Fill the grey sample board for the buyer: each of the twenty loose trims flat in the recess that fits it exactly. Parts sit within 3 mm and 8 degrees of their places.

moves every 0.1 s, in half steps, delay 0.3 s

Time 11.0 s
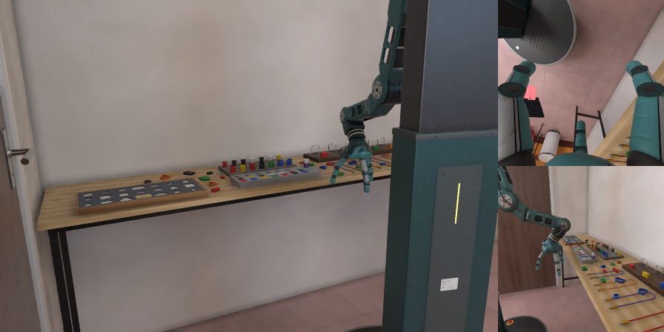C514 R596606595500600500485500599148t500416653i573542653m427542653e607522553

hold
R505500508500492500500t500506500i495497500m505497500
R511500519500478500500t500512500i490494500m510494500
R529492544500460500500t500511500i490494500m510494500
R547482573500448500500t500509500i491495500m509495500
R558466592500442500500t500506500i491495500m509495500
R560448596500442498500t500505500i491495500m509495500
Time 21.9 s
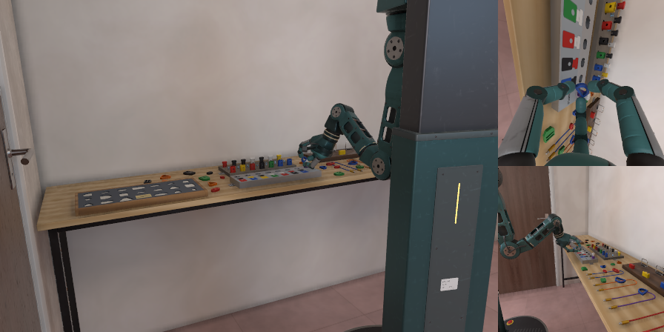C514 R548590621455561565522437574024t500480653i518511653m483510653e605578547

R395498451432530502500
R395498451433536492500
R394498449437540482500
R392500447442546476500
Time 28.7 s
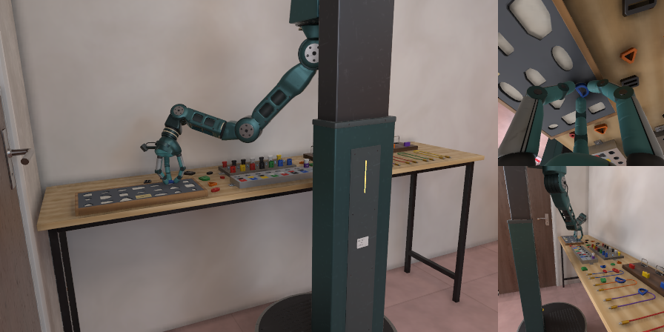C514 R426601605500600500563500578024t500480653i518511653m483510653e500557605

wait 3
R502502500
hold
hold
Rt500501500i499499500m501500500
R500500498t500501500i499500500m500500501
Rt500499500i501501500m499501500
Rt500498500i502501500m498501500
Rt500497500i502501500m497502500
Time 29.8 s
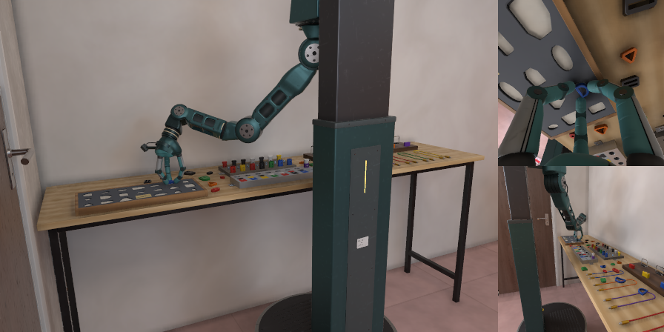C514 R426601605500600500563500578024t500480653i518511653m483510653e500557605

Rt500497500i503501500
Rt500497500
Ri502501500m498501500
R504490504
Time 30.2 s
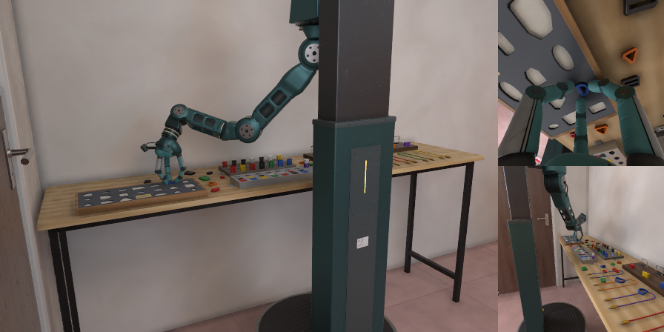C514 R426601605500600500563500578030t500477653i520512653m480511653e500557605

R513472509m498501500
R534464524i499500500
R563470544498504500500m501500500
R588484560498506500500
R599492570500508498500
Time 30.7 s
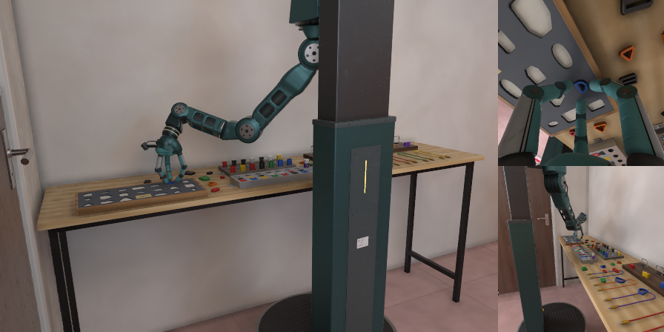C514 R428598606500600500563500578033t500476653i522513653m479512653e502558606

R603498571500510498500
R601500572500512498500
R601504572500514498500
R599508570500516498500
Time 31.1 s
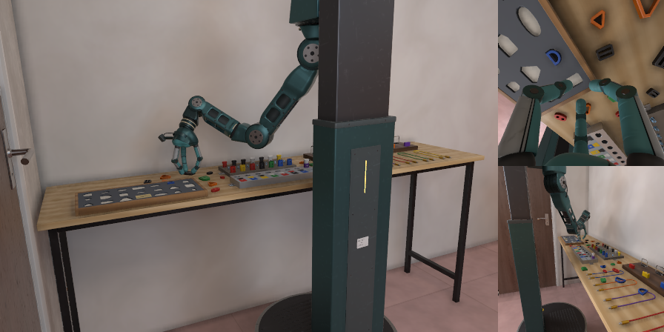C514 R445594619499600500566501575032t500476653i521512653m479512653e515566611

R584518561500514498500
R561530544502510498500
R534530524502506498500
R515518509
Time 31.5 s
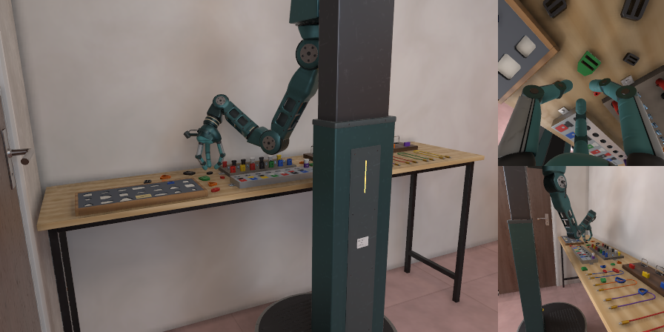C514 R466596633499600499574501568032t500476653i521512653m480512653e528571613

hold
hold
hold
R500518500
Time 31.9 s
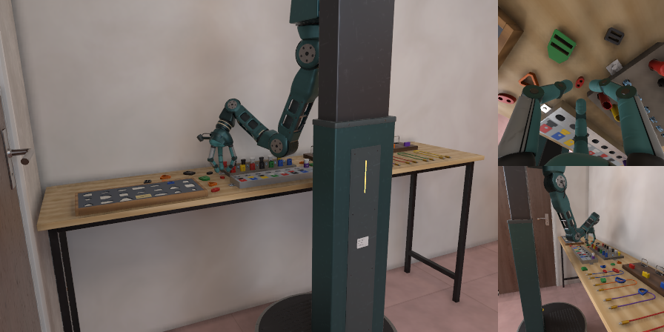C514 R472600638500600500576500565032t500476653i521512653m480512653e532573613

R500536500
R500538500
R500526500
R500514500
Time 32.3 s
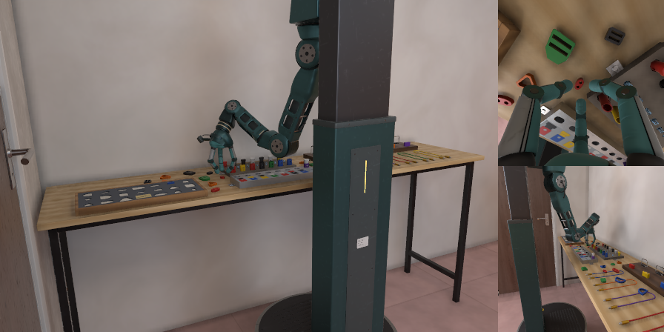C514 R473604638500600500576500565032t500476653i521512653m480512653e533573612

hold
hold
Rt500505500i496497500m504497500
hold
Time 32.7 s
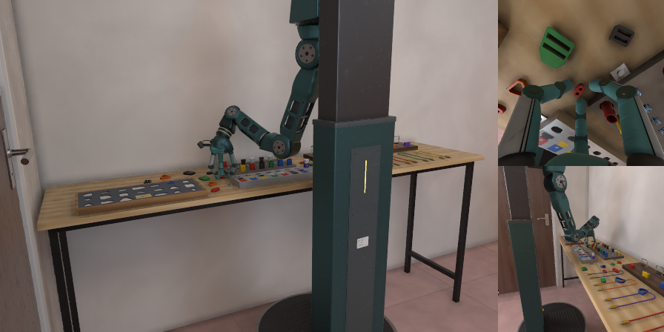C514 R472607638500600500576500565031t500476653i521512652m480512652e534574611

Rt500505500
Rt500505500i495497500m505497500
Rt500505500
Rt500505500i496497500m504497500
Rt500505500i495497500m505497500
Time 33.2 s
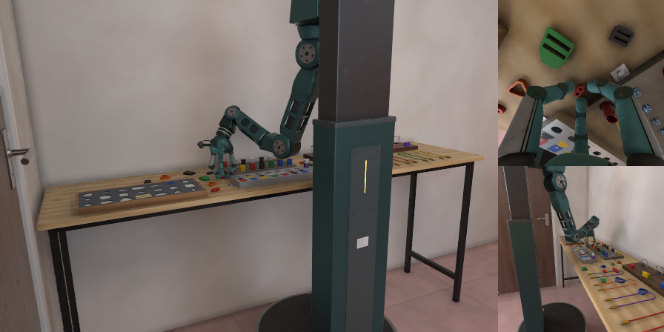C514 R472607638500600500576500565022t500481653i517510652m483510652e534574611

Rt500502499i498499499m502499499
R500502500
R500498500i498499498m502499498
R500482498
R498460494
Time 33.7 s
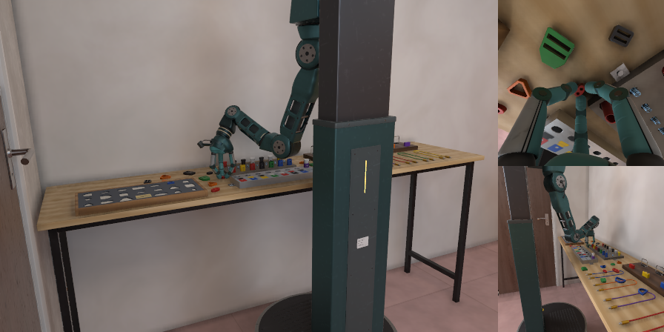C514 R472607638500600500576500565016t500484653i514508653m486508653e534574611

R490446475500504500500
R476440443500510500500
R464452414500514500500
R455474395500516500500
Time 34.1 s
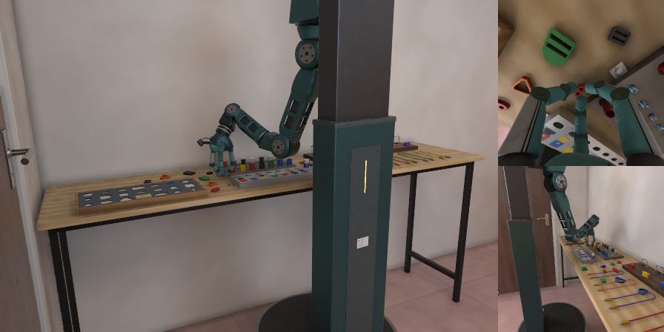C514 R472602637500600500576500565016t500484653i514508652m486508652e532573612

R452492385498518500500
R452498383498520500500
R452500385498520500500
R453500387500522502500
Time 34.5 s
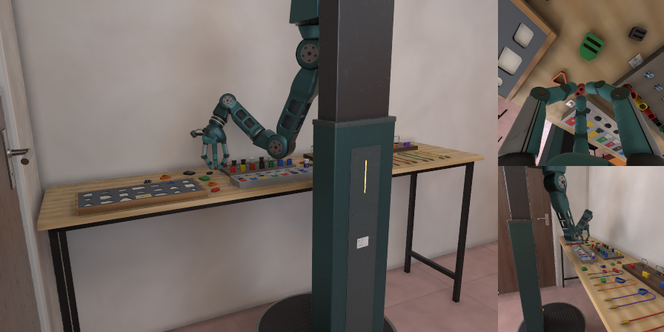C514 R464594619500600500582499557016t500484653i514508652m486508652e528573605

R457502399500520502500
R467506418500516502500
R479506447498510500500
R490502477
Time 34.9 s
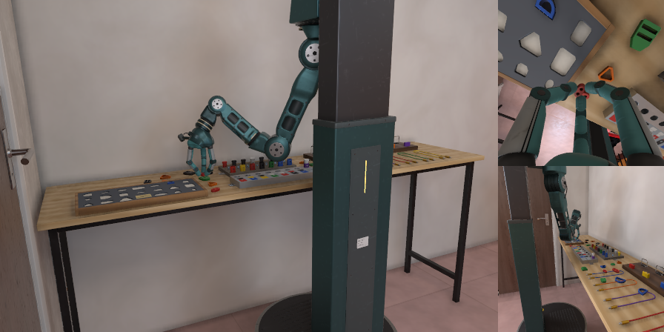C514 R454594595500600500590500544016t500484653i514508652m486508652e524573595

hold
R500500502500500502500
hold
hold
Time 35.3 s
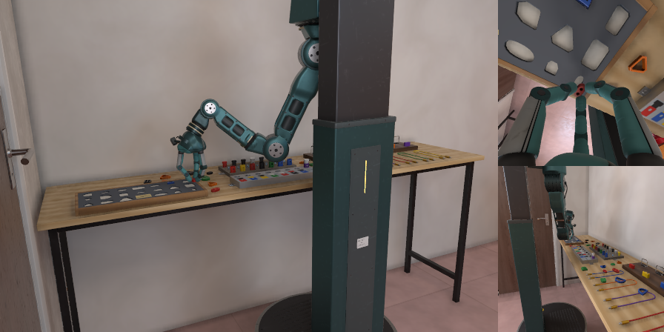C514 R451595585501600500592500538016t500484653i514508652m486508652e522572592

R500516500500494500500
R500532498500490500500
R500534500500490500500
R500524500
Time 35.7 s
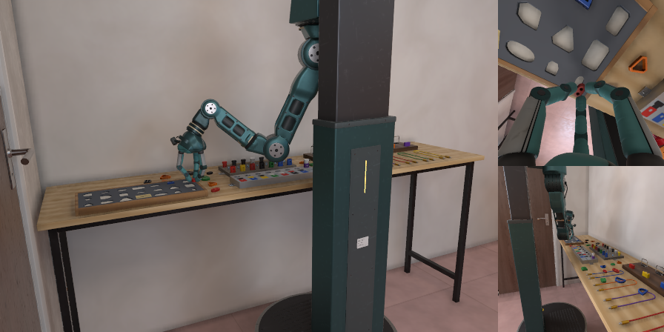C514 R450595586500600500592500538016t500484653i514508652m486508652e523572593

R500514500
R500508500
R500504500
hold
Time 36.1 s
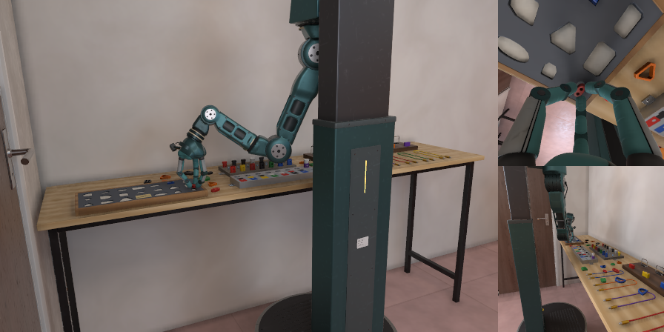C514 R450601586500600500590500543016t500484653i514508652m486508652e525573593

hold
hold
R500500498
hold
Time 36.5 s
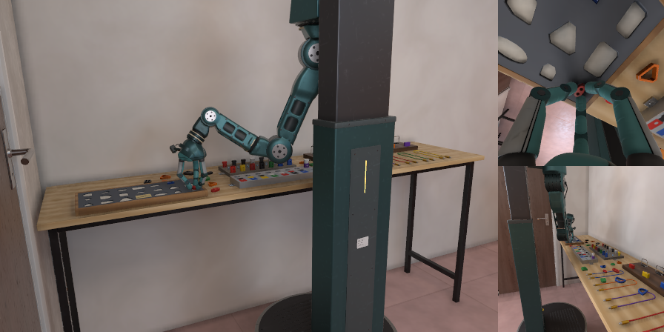C514 R450601586500600500590500543016t500484653i514508652m486508652e526573593

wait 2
Rt500501500i499499500m501499500
Rt500499500i499500500m501500500
Ri501501500m499501500
Rt500498500i502501500m498501500
Rt500498500i503502500m497502500
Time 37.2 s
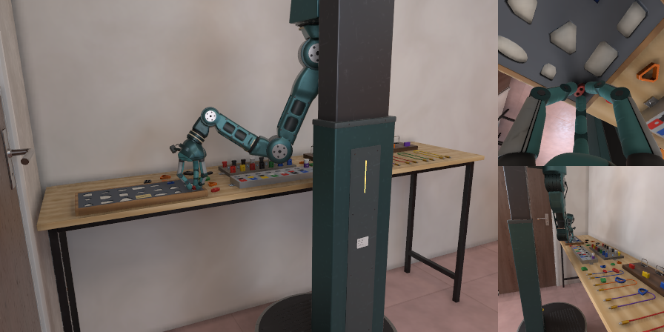C514 R450601585500600500590500543016t500484653i514508653m486508653e526573593

Rt500497500
hold
hold
R500496500
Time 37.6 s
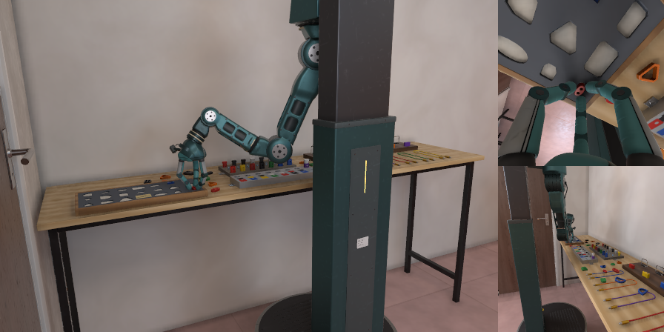C514 R450601585500600500590500543022t500481653i517510653m483510653e526573593

R498486498
R498482498
hold
hold
hold
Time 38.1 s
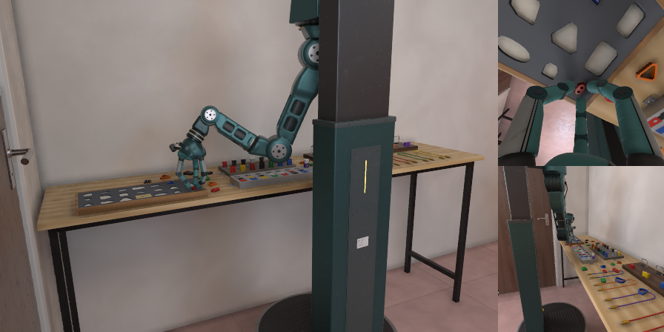C514 R450599585500600500590500543023t500480653i517510653m483510653e524573593

Rt500506500i495497500m505497500
hold
Rt500506500
Rt500506500i495497500m505497500
Rt500506500i495497500m505497500
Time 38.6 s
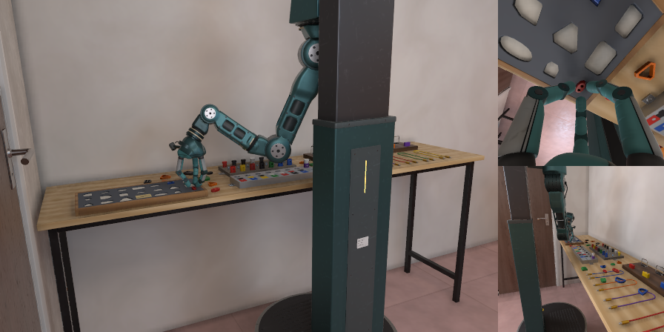C514 R450599585500600500590500543016t500484653i514508653m486508653e524573593

Rt500506500i495497500m505497500
Rt500506499i495497499m505497499
Ri495497499m505497499
R500506500i497498499m503498499
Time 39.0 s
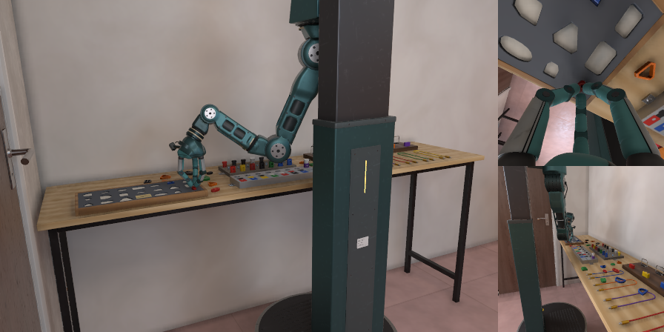C514 R450599585500600500590500543003t500491653i509505653m491505653e524573593

R500516500i497498498m503498498
R500522500
R500524500
R500524500m503498499
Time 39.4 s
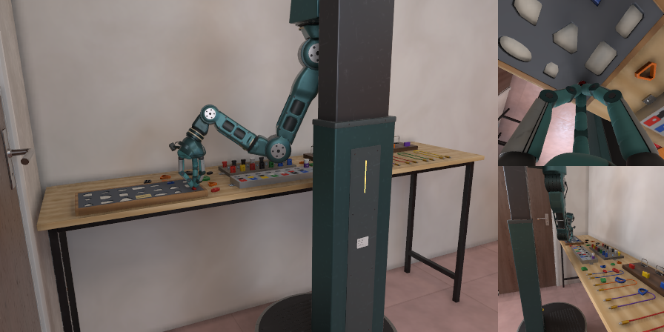C514 R450600585499600500590501543000t500492653i507504653m493504653e525573593

hold
R500516500
R500502500
R500494500
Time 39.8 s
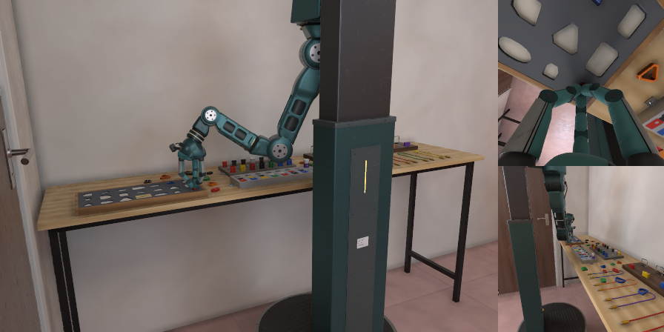C514 R450601585499600500590501543000t500492653i507504652m493504652e525573593

Ri497498499
R502496500
hold
hold
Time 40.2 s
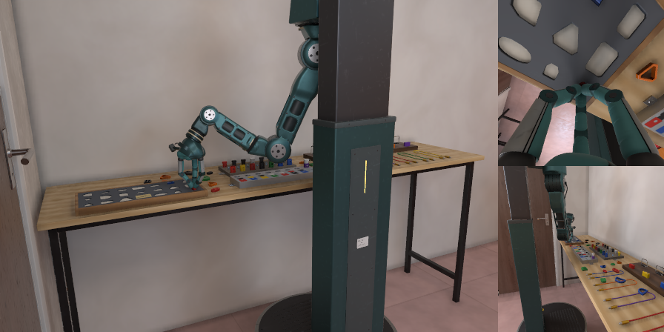C514 R450600585500600500590500543000t500492653i508504653m493504653e524573593

R502476506t500501499i498499499m502499499
R511454515500504500500t500493500i505503500m495503500
R533448546500514500500t500485500i513507500m487507500
R557458578500524498500t500483500i515508500m485508500
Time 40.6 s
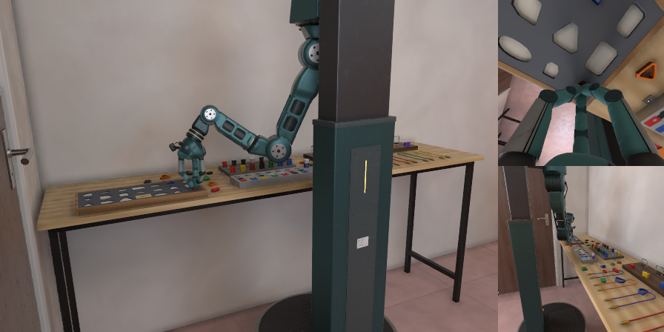C514 R450598585500600500590500543000t500492653i507504653m493504653e524573593

R575474601500530498500
R581486607500534500500
R585494607500538500500
R587496605502540498500
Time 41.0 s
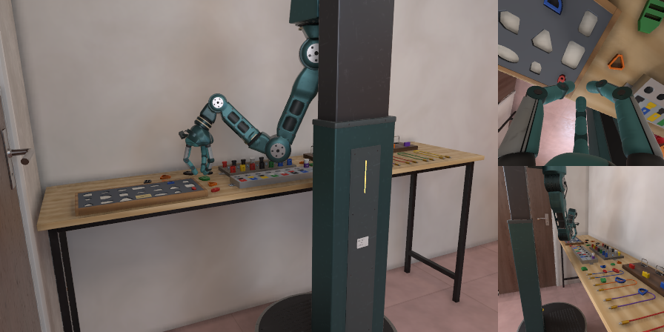C514 R460589599500600500595500530031t500476653i520512653m480512653e528574597

R589500602502542498500
R593500600502544498500
R596500596500546498500
R600500594500548498500
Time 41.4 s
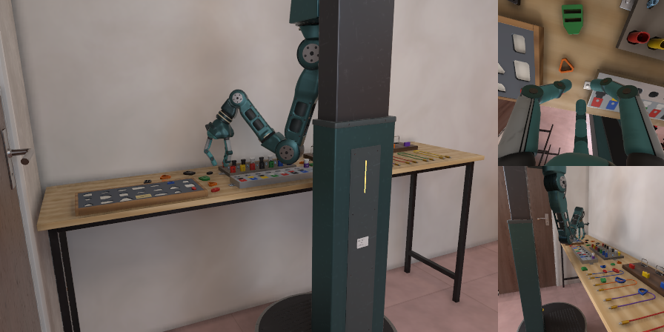C514 R478588621499600500600501502035t500474653i523513653m478513653e539577601

R604502587502550498500
R607502581502552498500
R615502575502554498500
R619502568502554498500
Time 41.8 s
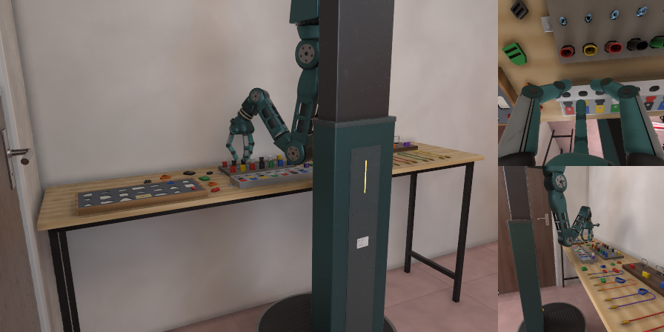C514 R498588640499600499595501469036t500474653i523513653m478513653e548578602

R622500560502556498500
R626500554502556498500
R629500544500558498500
R631502536500558496500
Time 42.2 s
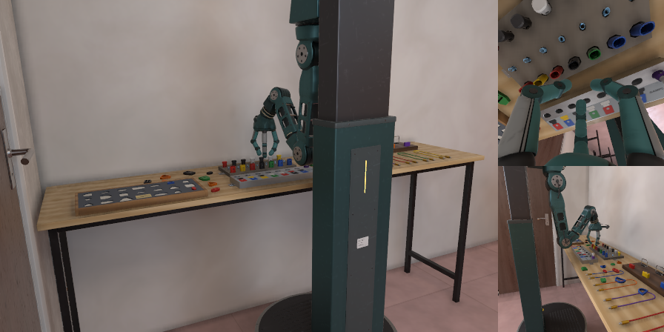C514 R522588654499600499576501435036t500474653i523513653m478513653e554579601

R632502529500558496500
R634502523500556498500
R637500517502556498500
R637500511502554496500
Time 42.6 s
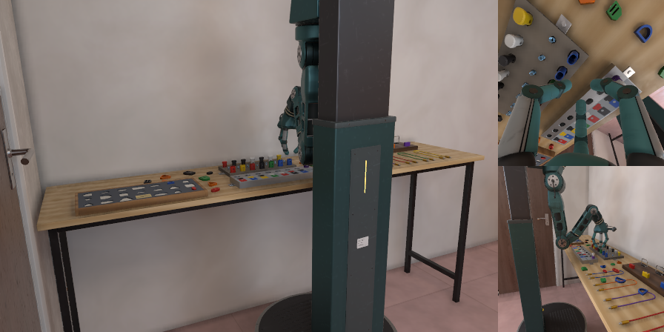C514 R549588661499600499544500410036t500474653i523513653m478513653e557579601

R637502507500552496500
R636504503500552498500
R638508499500550498500
R638512497500546498500
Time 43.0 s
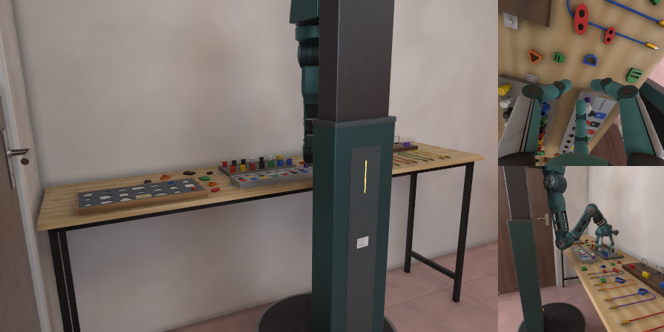C514 R576588664499600500508500400036t500474653i523513653m478513653e561578604

R634522495500542498500
R624534494500536498500
R592546494500526496500
R558552496500516496500
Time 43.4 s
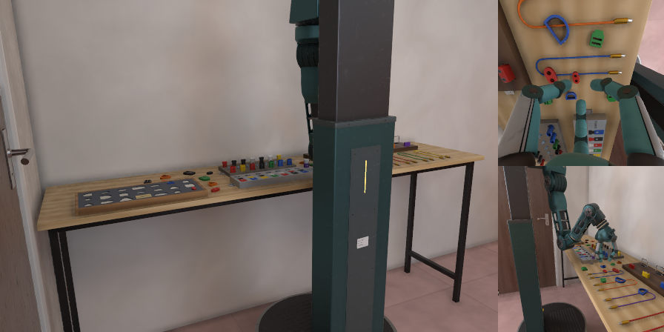C514 R604591663499600500475500403036t500474653i523513653m477513653e569577608

R526536498
R510514501
R502502502
hold
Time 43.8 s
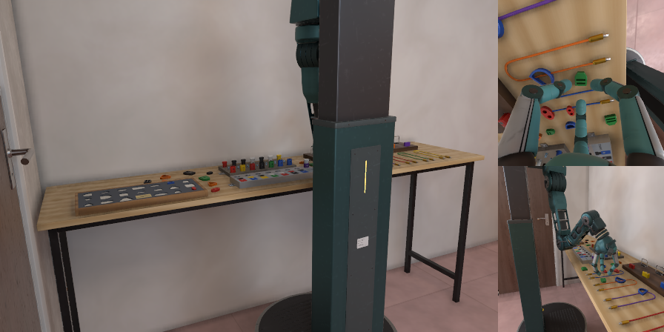C514 R618600662499600500462499408036t500474653i523513653m477513653e571577607

R500504500
R500518500
R498534500
R498536500
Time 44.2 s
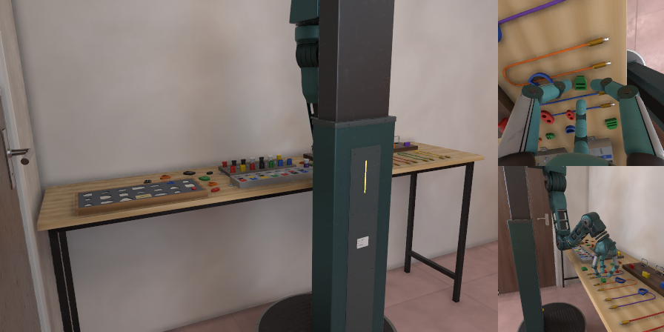C514 R618600662500600500462500407036t500474653i523513653m477513653e571577606

R500528500
R500514500
hold
hold
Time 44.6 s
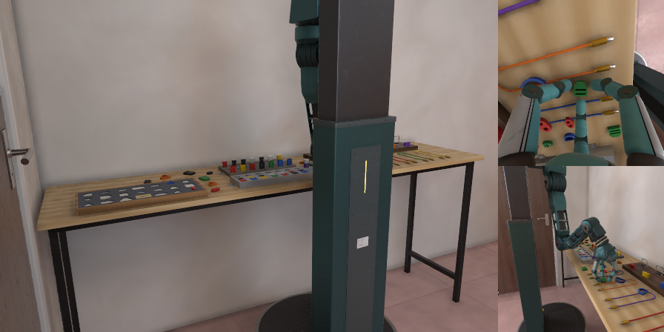C514 R618607662500600500462500407036t500474653i523513653m478513653e569578604

Rt500506500i495497500m505497500
hold
Rt500506500
Rt500506500i495497500m505497500
Rt500502499i499499499m501499499
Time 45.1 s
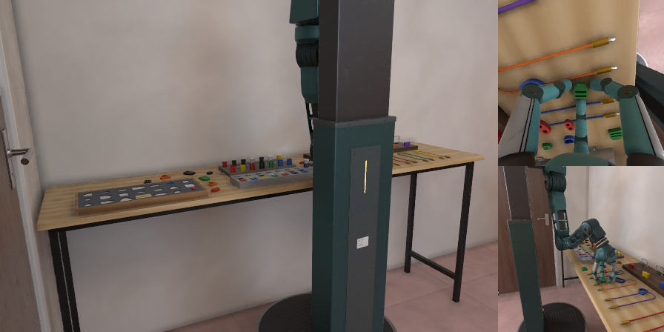C514 R618607662500600500462500407031t500477653i521512653m479512653e569578604

Rt500502499i497499499m503499499
R500502498
R500496498t500502499
R498480500
R496454502
R474436504500490500500
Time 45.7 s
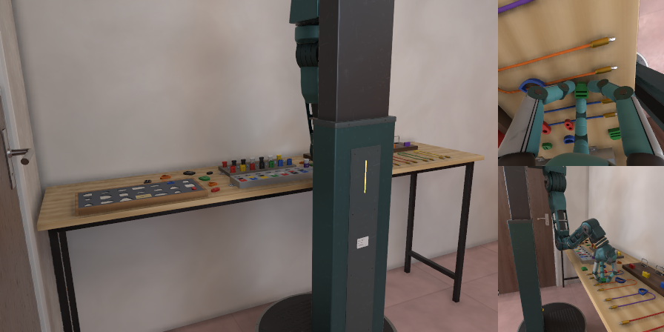C514 R618607662500600500462500407025t500480653i518511653m482511653e569578604

R436428506502474500500
R400436508502460500500
R378454510502450498500
R366472511502442500500
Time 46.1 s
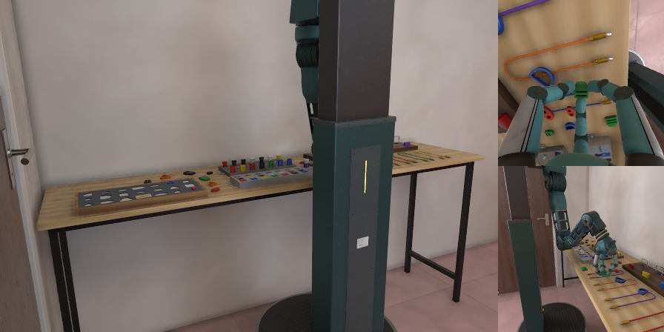C514 R612595663501600501470501405025t500480653i518511653m482511653e570577607

R362482511502436500500
R362490507502434500500
R364496505502432500500
R362500503502430502500
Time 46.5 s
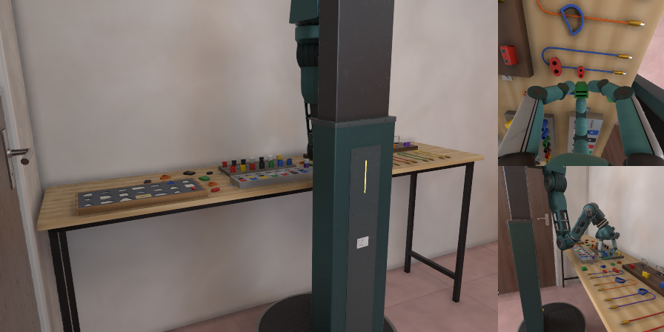C514 R586588665502600503509503400025t500480653i518511653m482511653e564578606

R360500501502428502500
R362500497502428502500
R361502491502426502500
R363502487502428502500
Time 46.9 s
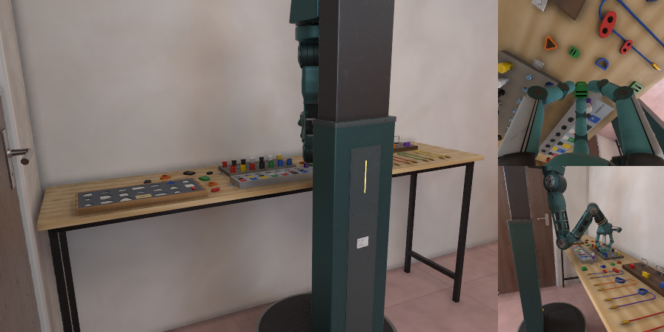C514 R558587666501600505555503416025t500480653i518511653m482511653e559578604

R362500481502428502500
R364500477502430502500
R364500471502432504500
R365500465502432504500
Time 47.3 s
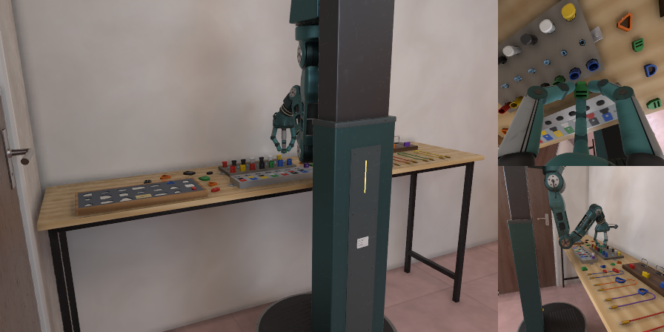C514 R530587663499600506589504454025t500480653i518511653m482511653e554578607

R367500457502434502500
R370502448500436502500
R372502442500436502500
R376500438500438502500
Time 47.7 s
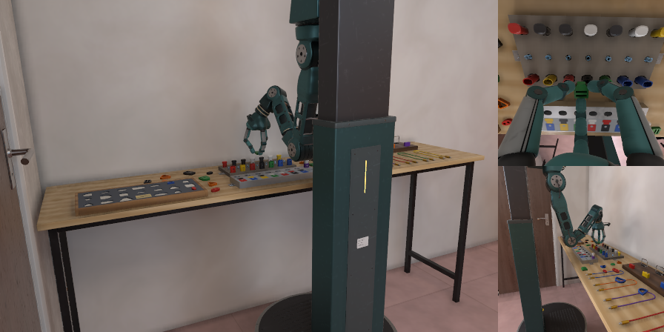C514 R503587656496600507600504500025t500480653i518511653m482511653e546576611

R379500432500440500500
R383500425498444498500
R387500419498444498500
R390500415498446498500
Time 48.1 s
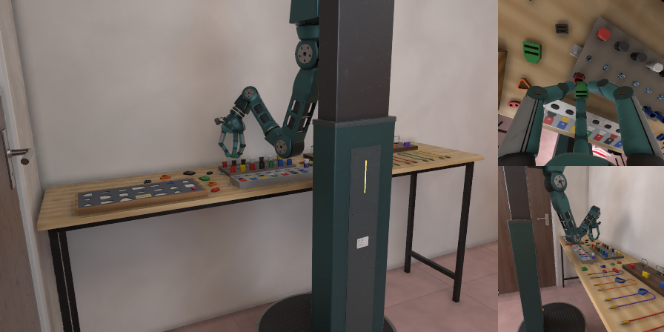C514 R477587643494600505590503543025t500480653i518511653m482511653e534573614

R392500411498448498500
R396500407498450498500
R400500404500450498500
R401504402500452498500
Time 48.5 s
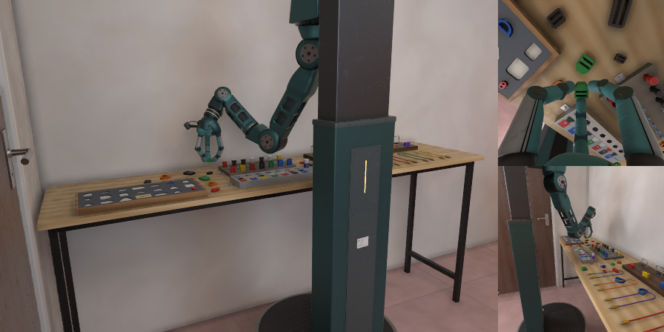C514 R455587626496600502568502574025t500480653i518511653m482511653e518567613

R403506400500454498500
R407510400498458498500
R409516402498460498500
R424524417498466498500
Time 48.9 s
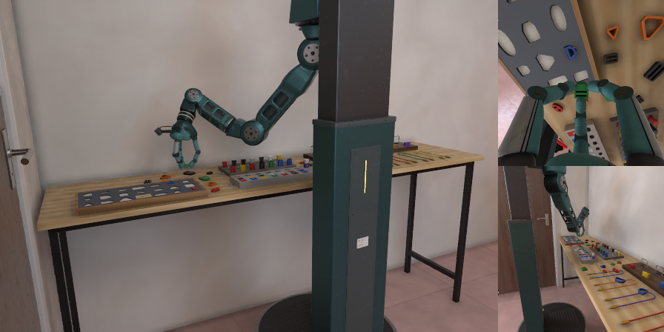C514 R434588606498600501539500592025t500480653i518511653m482511653e501557607

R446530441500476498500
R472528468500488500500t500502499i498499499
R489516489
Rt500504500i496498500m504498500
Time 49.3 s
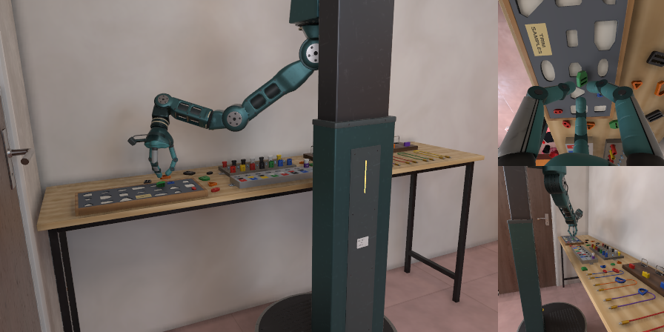C514 R419593589501600500516500599021t500482652i516509652m484509652e487542600

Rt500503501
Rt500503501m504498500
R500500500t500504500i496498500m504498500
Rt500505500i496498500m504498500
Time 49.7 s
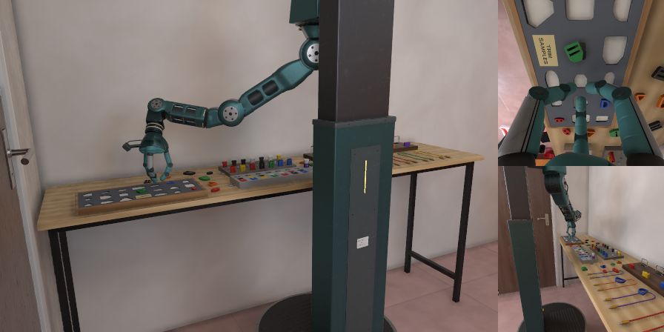C514 R418595588500600500514500599015t500485652i514508652m486508652e486541599

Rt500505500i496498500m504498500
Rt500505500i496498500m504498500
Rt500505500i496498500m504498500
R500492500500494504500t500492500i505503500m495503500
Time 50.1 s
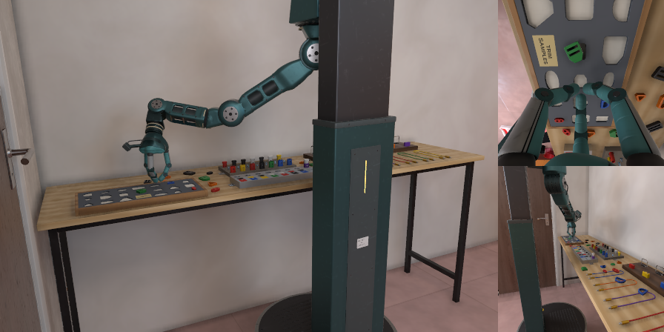C514 R418595587500600500514500599005t500490652i510506652m490506652e486541599

R500476500501486512500t500486500i511506500m489506500
R500466498502472524500t500482500i514508500m486508500
R500468496504456536500t500488500
R500476496507446542500
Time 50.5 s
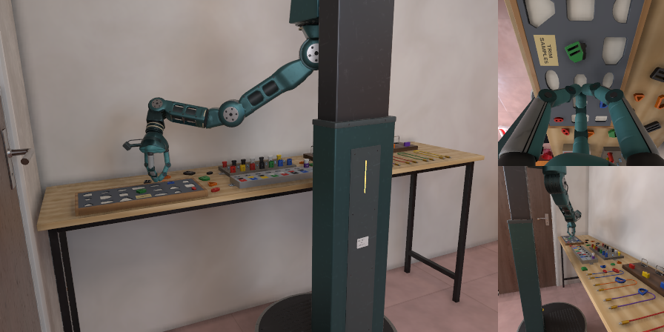C514 R417593587496600500509500600011t500485653i512507652m488507652e487542599

R498482496513442543500i503502500m497502500
R498488496519444545500
R498492494523444547500
R498494494527446546500
